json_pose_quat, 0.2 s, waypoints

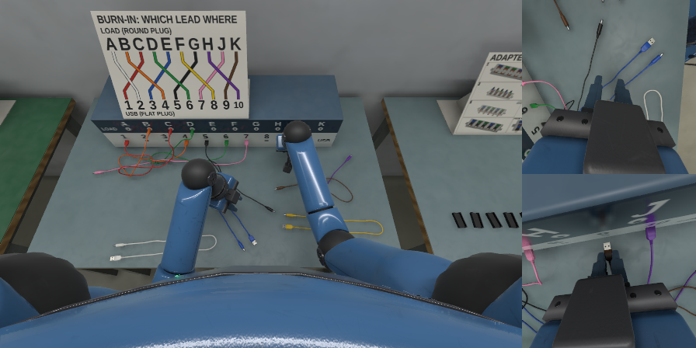R 598 -98 58, 41 0 -91, 0 -100 0, 13. L 366 81 107, 8 -26 -96, -91 37 -18, 26. Base. Head 0 62. Camera 95 0 803, 47 0 -88, 0 -100 0
{"right": {"position": [0.598, -0.098, 0.058], "rotation": [0.002, -0.978, -0.001, -0.208], "gripper": 0.013}, "left": {"position": [0.366, 0.081, 0.107], "rotation": [0.036, 0.544, -0.828, 0.131], "gripper": 0.026}, "base": [0.000, 0.000, 0.000], "head": [0.001, 1.082]}

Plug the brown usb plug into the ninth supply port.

{"right": {"position": [0.596, -0.098, 0.058], "rotation": [0.002, -0.978, -0.002, -0.208], "gripper": 0.000}, "left": {"position": [0.338, 0.066, 0.099], "rotation": [0.057, 0.430, -0.890, 0.138]}, "base": [0.000, 0.001, 0.000], "head": [-0.017, 1.081]}
